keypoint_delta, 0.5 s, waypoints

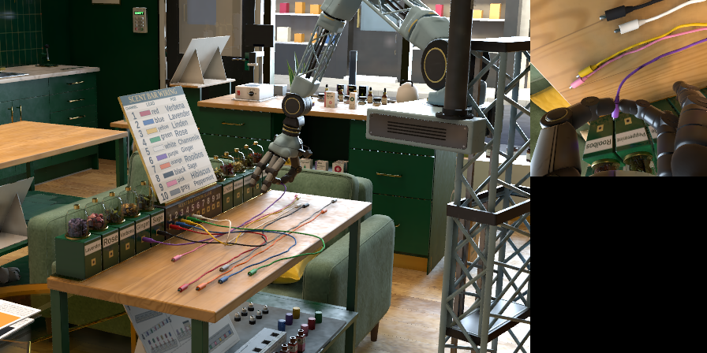R 59 628 2681, -19 98 9, -73 -8 -68, 4, tips 0 -17 157, 30 98 175, 0 10 159, -30 94 177. Base. Camera 1569, 0 22 98, 100 -2 0

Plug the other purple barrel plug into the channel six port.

R491423452482500468492496471t500510494i500497501m500485491r500499500 B500500500
